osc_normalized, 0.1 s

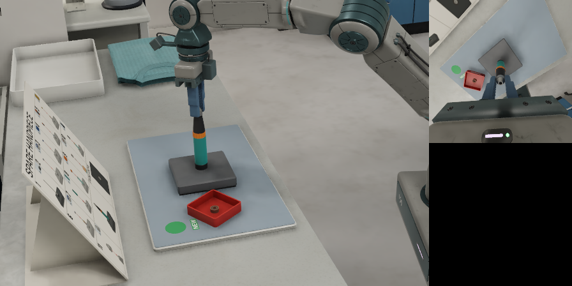R 633 -65 188, 0 0 -100, -33 -94 0, 19. Base. Camera 530 1363 852, 4 -88 -47, -100 -2 -5

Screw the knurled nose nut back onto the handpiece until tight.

[0.000, 0.000, 0.000, 0.000, 0.000, -0.006, 0.45, 0.000, 0.000, 0.000]
